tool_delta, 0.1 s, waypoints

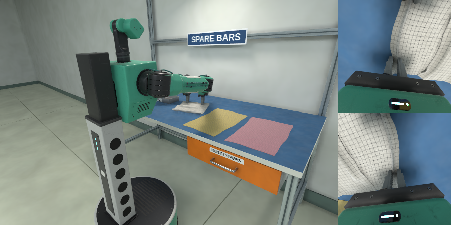R 267 519 1530, 0 100 1, 45 0 89, 13. L 143 519 1597, 0 100 0, -44 1 -90, 13. Base. Camera 1332, -2 36 93, 100 5 0

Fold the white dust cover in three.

R499498506501499501498 L499502506499499501497 B500500500
